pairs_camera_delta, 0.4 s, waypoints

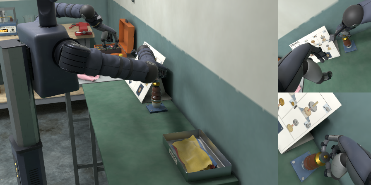R 96 -59 1951, 3 92 38, 73 -28 62, 7, tips 3 31 106, 31 62 107, 6 44 75, -10 40 67, -21 39 60. L -153 -237 1877, 4 94 33, -86 21 -47, 33, tips 16 -22 125, 24 -71 126, 6 -71 126, -10 -40 66, -22 -39 59. Base. Camera 843, -2 -93 -37

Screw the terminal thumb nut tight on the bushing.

R: position x=+0 y=+0 z=+0 grip=-7 thumb thumb_x=+7 thumb_y=+2 thumb_z=+0 index index_x=-5 index_y=-3 index_z=-2 middle middle_x=+0 middle_y=+0 middle_z=-1 ring ring_x=+0 ring_y=+0 ring_z=-1 little little_x=+0 little_y=+0 little_z=+0 | L: position x=+0 y=+0 z=+0 grip=+1 thumb thumb_x=+0 thumb_y=+0 thumb_z=+0 index index_x=+0 index_y=-1 index_z=+0 middle middle_x=+0 middle_y=+0 middle_z=+0 ring ring_x=+0 ring_y=+0 ring_z=+0 little little_x=+0 little_y=+0 little_z=+0 | base forward=+0 left=+0 turn_left=+0.0
